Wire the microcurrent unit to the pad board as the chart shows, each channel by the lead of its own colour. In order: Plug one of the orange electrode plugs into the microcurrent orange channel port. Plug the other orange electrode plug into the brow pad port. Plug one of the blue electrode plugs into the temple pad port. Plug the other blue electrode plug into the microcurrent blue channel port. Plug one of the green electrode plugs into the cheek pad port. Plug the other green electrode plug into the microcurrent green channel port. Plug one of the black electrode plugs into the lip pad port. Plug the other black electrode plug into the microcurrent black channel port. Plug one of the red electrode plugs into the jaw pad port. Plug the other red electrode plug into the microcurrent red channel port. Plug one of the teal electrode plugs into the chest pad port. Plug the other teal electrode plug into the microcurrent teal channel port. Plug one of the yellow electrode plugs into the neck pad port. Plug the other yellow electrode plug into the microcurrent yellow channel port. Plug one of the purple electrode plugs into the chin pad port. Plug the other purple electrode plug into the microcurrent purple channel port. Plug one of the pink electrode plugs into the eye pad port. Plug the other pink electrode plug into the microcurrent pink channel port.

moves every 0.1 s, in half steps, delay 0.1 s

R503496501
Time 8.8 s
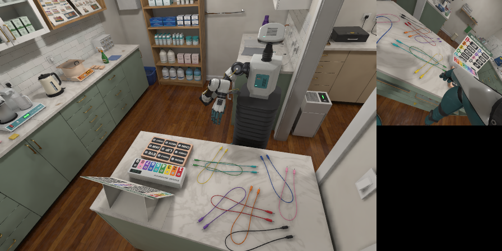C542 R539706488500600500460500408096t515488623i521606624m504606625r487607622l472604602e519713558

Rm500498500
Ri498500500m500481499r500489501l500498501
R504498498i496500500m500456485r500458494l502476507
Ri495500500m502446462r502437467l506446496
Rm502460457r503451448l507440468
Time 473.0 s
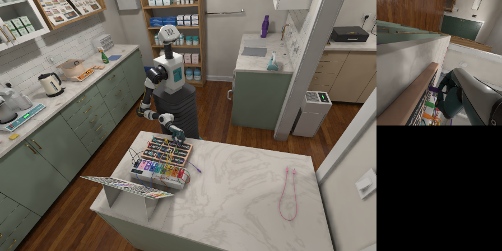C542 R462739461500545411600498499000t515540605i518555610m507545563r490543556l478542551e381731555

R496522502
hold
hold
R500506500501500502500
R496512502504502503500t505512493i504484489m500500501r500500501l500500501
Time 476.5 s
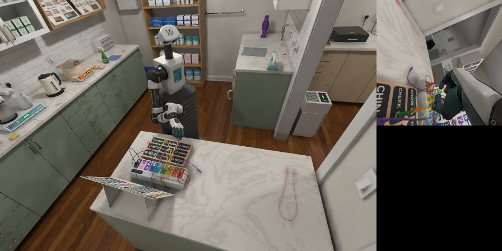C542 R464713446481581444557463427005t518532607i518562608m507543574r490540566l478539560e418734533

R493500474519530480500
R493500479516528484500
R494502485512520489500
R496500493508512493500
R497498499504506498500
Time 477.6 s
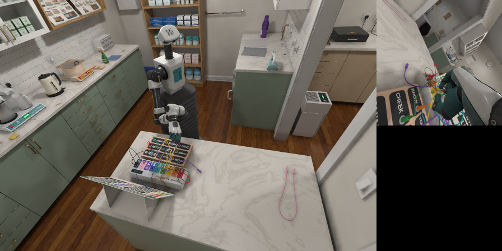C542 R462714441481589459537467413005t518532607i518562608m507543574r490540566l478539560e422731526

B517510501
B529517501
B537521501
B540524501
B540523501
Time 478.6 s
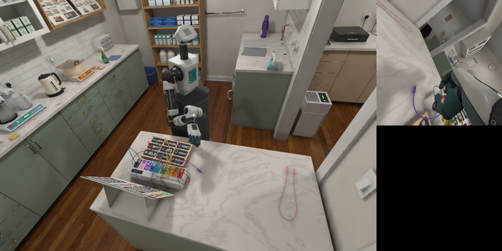C542 R491714434481589459537468413005t518532607i518562608m507543574r490540566l478539560e449731518

hold
hold
hold
hold
R501496502
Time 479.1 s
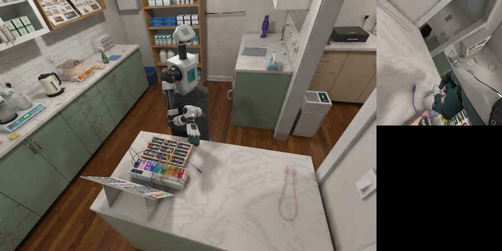C542 R491714434481589459537467413005t518532607i518562608m507543574r490540566l478539560e451731519

hold
hold
hold
R503500501503506496500
R504504495507512492500
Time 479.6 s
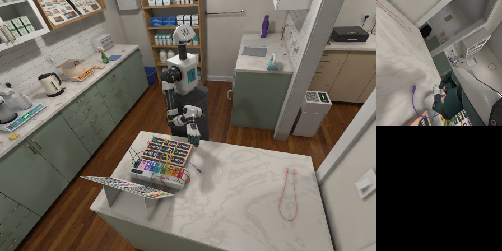C542 R491714434482590460535468412005t518532607i518562608m507543574r490540566l478539560e451731519

R509510491511522487500
R508514486515528485500
R510516485515532485500
R510518485515532485500
R511518487515532485500
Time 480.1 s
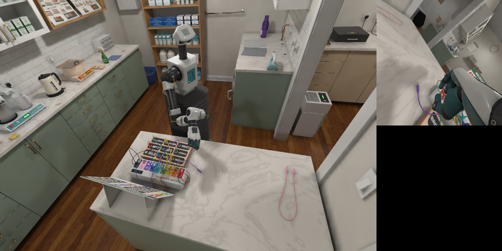C542 R493719431485595473513475404005t518532607i518562608m507543574r490540566l478539560e459729516

R510520485514534483500
R510520485512536484500
R510522485513536486500
R508524486511534487500
R507524484511536487500
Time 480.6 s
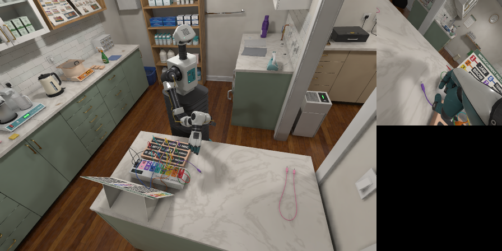C542 R496726427492599489479487403005t518532607i518562608m507543574r490540566l478539560e467725512

R505528484510536490500
R503526485509538491500
R498530485507538492500
R496530484505538493500
R494534485506538494500
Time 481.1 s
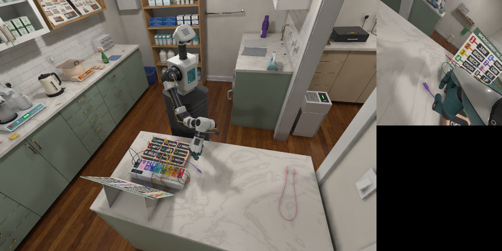C542 R496733423498600497450496414005t518532607i518562608m507543574r490540566l478539560e472720509

R490534485504540495500
R486536487503540496500
R482536487501538497500
R484532491502532499500
R485522494500524500500
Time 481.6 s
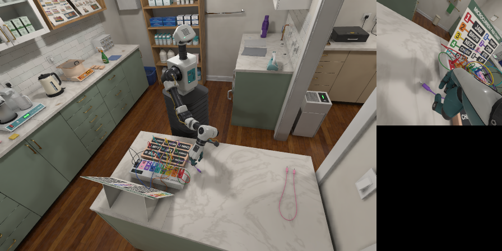C542 R493742419500600500428500431005t518532607i518562608m507543574r490540566l478539560e475716506

R490512499500516500500
R494506501
hold
hold
R499496503
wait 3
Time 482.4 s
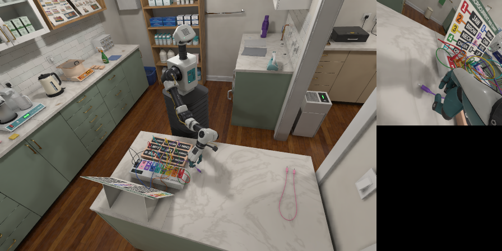C542 R491744419500600500423500436005t518532607i518562608m507543574r490540566l478539560e475715505

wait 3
R503510494
R507526484
R507536487
R504534495
R501520502
R499506503
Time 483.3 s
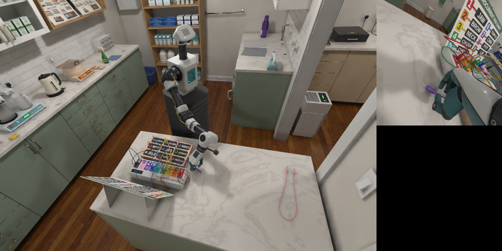C542 R493751416500600500423500436005t518532607i518562608m507543574r490540566l478539560e477714504

hold
hold
R499498503
R499504503
R501508502
R501510502
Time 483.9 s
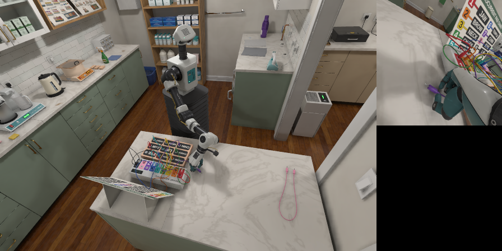C542 R492753416500600500423500436005t518532607i518562608m507543574r490540566l478539560e477714505

R502508504
R500510504
R500510504
R499496503
hold
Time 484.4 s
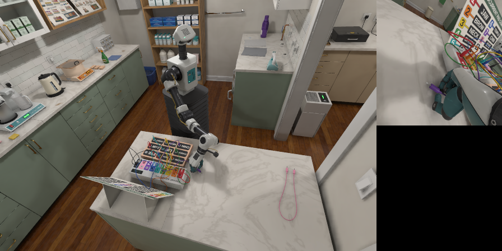C542 R493755416500600499423500436005t518532606i518561607m507543574r490540566l478539560e477714505

hold
hold
R500496504i500501501
hold
Rt500504500i501495501
hold
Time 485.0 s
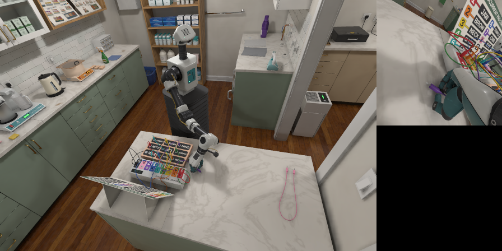C542 R493754416500600500423500436004t518533607i518561608m507543574r490540566l478539560e477714505

Rt499504500i500495500
Rt500502500i500494500
hold
Rt501501498i501497498
R500500504t501506495i502494495m500500497r500500497l501500497
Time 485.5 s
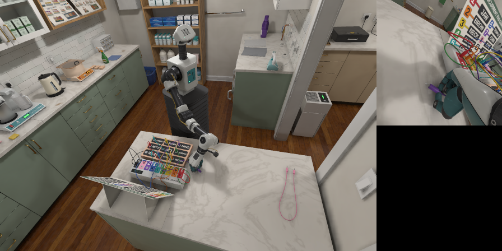C542 R492754416500600500423500436000t518536606i519554608m507543574r490540566l478539559e477714505

Rt501511492i502490492
Rt501511494i502489494m500500497r500500497
R501496502m500500497r500500497l501500498
Rm500500497l501500498
R499498503t502511495i502489494m500500497r500500497l500500498
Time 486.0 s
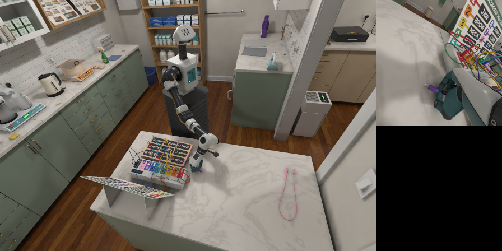C542 R493754416500600500423500436000t517538605i519553607m507543569r490540561l479539556e477714505

Rm500500497r500500497l500500498
hold
Rm500500497r500501498l500501498
R501500502
hold
Rm500501499r500501499l500501499
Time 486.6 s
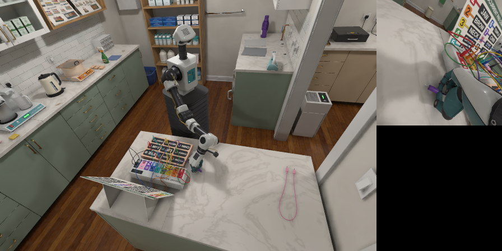C542 R492754416500600500423500436000t517538605i520553607m507544564r490541558l478541552e477714505

hold
hold
R499474503m500501499r499501499l500501499
R501450502499498498500
R501412493494498497500
R498392485489496497500
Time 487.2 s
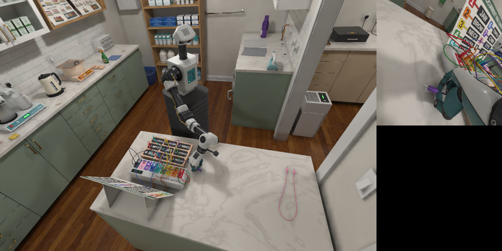C542 R493749416501600499423500436000t517538605i520553607m507545563r490542556l478542551e476714504

R497376474484496495500
R498374471483494494500
R494376473480494493500
R491374475480494493500
R487376480478494494500
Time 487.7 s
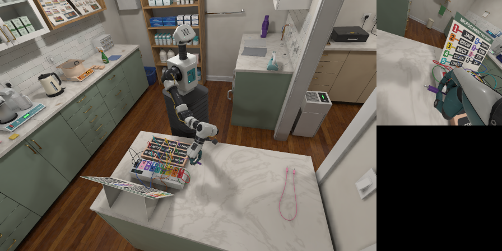C542 R492721409506599486426495433000t517538605i520553608m507545563r490542556l478542551e476707498

R484374484478494494500
R481374490478494494500
R478376494479496495500
R474374498477496496500
R472378504476494497500
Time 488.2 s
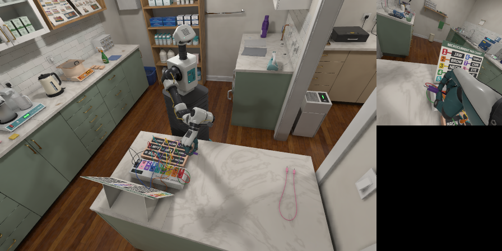C542 R487689404512594468429486431000t517538605i520553608m507545563r490542556l478542551e474700492

R466376509476494497500
R463378511477496499500
R459380516475496500500
R457382521476496502500
R452384529474496503500
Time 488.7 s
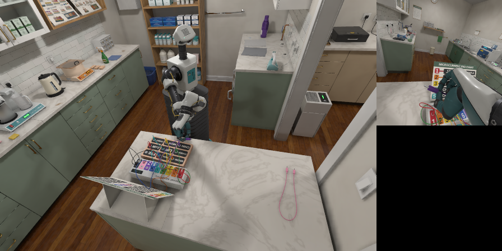C542 R480664405514587452431474432000t517538605i520553608m507545563r490542556l478542551e470693487

R448388531475498505500
R442394536474498507500
R437398539476498511500
R428406544477500517500
R422420541480500522500
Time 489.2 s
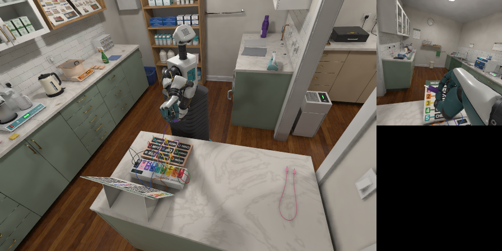C542 R464637413510575435435455439000t517538605i520553608m507545563r490542556l478542551e463686483

R422456529490502531500
R433492514500504534500
R459508504505504525500
R485504502502502512500
R500498504
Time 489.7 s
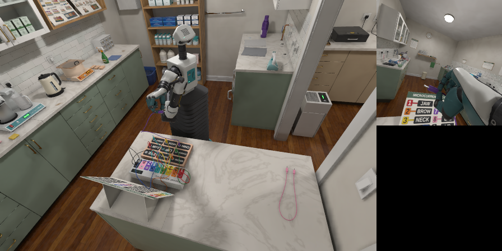C542 R450633416493574433445441441000t517538605i520553608m507545563r490542556l478542551e451687482

hold
hold
hold
R486528492510502510500
R473560481520504523500
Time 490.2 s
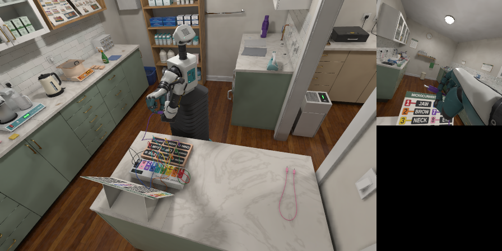C542 R450633416493574433445441441000t517538605i520553608m507545563r490542556l478542551e449687482

R465586474529506532500
R466592475533504530500
R470598478533504527500
R469602481534504525500
R466604484534506525500
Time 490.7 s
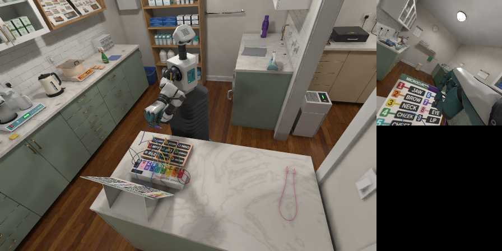C542 R442655410472583452457445429000t517538605i520553608m507545563r490542556l478542551e437694486

R463606486535506526500
R460608490535504526500
R458608494536504524500
R454606500536504524500
R452604504536504524500
